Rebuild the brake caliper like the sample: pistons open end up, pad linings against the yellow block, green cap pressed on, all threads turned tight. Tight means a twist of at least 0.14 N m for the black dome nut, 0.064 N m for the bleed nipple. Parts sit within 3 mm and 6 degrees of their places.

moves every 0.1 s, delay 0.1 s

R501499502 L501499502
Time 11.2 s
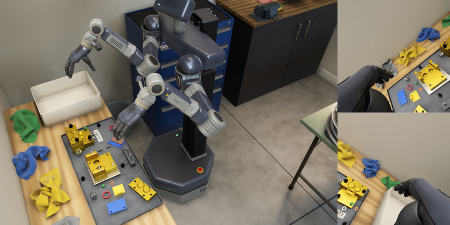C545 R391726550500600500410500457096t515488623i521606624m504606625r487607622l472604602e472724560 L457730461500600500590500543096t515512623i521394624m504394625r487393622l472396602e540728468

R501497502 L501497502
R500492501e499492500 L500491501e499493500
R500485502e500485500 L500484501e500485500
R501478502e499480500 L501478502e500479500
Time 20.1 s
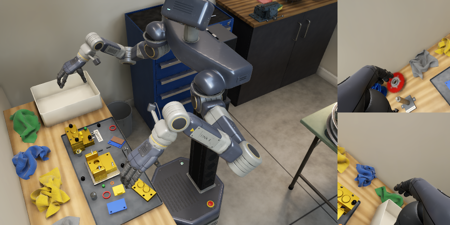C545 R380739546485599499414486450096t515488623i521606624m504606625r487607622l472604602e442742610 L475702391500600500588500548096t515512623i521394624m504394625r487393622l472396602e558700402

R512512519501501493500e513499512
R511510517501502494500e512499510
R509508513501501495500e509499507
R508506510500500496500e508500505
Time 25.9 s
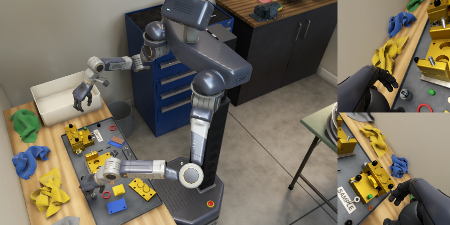C545 R387775542493599507434501425034t515523625i524571625m506571625r490540566l479539559e458754609 L414796430501600500598499483039t515480624i524426626m507426625r491460566l479461560e517743414

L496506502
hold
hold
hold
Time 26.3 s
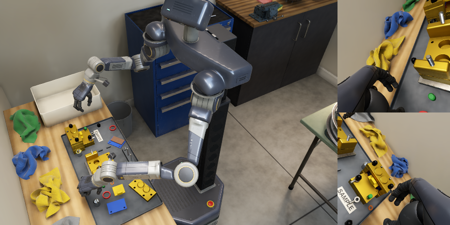C545 R388775542493599507434501425034t515522625i524571625m506571625r490540566l479539559e458754609 L412800431500600500598500480039t515480624i524426626m507426625r491460566l479461560e514744416

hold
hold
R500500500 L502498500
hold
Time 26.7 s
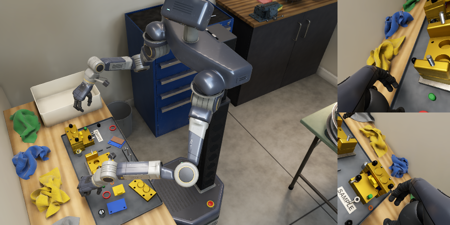C545 R388775542493599507434501425034t515522625i524571625m506571625r490540566l479539559e458754609 L412800431500600500598500480039t515480624i524426626m507426625r491460566l479461560e514744416

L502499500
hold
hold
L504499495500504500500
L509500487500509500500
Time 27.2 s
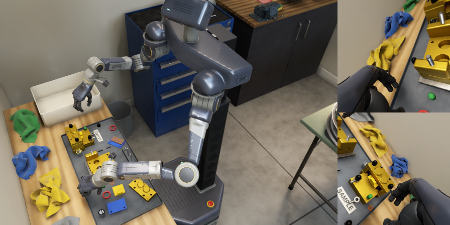C545 R387775542493599507434501425034t515522625i524571625m506571625r490540566l479539559e458754609 L412800431500600500598500480039t515480624i524426626m507426625r491460566l479461560e514744416

L514500476500516500500
L519500468500522500500
L521499466500524500500e499490493
L520498468500524500500e493488494
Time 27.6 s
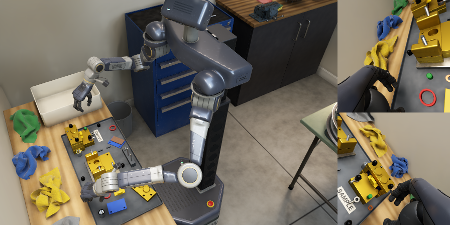C545 R387775542493599507434501425034t515522625i524571625m506571625r490540566l479539559e458754609 L418800421500600500591500458039t515480624i524426626m507426625r491460566l479461560e517742414

L515498476500519500500e491491496
L509499485500512501500e492494498
L505499493
L502499499500502500500
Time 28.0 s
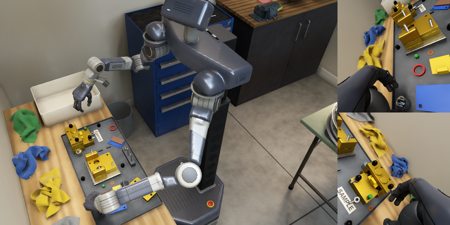C545 R387775542493599507434501425034t515522625i524571625m506571625r490540566l479539559e458754609 L424800410500600500576500435039t515480624i524426626m507426625r491460566l479461560e515738412

hold
hold
L500505500499499499500
L499510499
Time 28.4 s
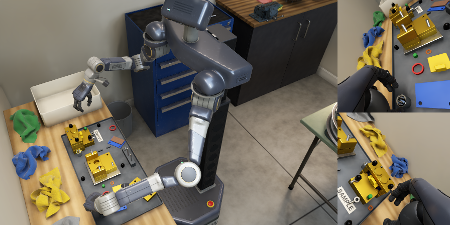C545 R387775542493599507434501425034t515522625i524571625m506571625r490540566l479539559e458754609 L424800410500600500574500433039t515480624i524426626m507426625r491460566l479461560e514738412

L500513500
L500513500
L501510500
L501506500
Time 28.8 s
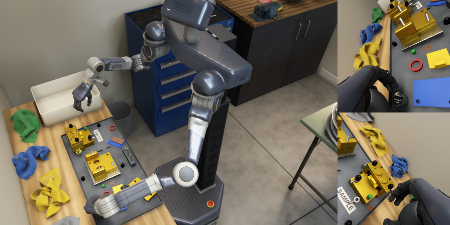C545 R387775542493599507434501425034t515522625i524571625m506571625r490540566l479539559e458754609 L424805410501600500575499434039t515480624i524426626m507426625r491460566l479461560e512739414

hold
L501500501
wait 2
Lt500496500i500505500m500504500
Lm500505500
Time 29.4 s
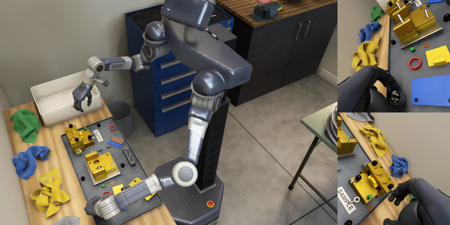C545 R387775542493599507434501425034t515522625i524571625m506571625r490540566l479539559e458754609 L424807410501600500575499434039t515480624i524426626m507426625r491460566l479461560e512740414

Lt500496500i500506500
Lt500496500i500506500m500505500
Li500506500m500505500
Lt500497500i500506500
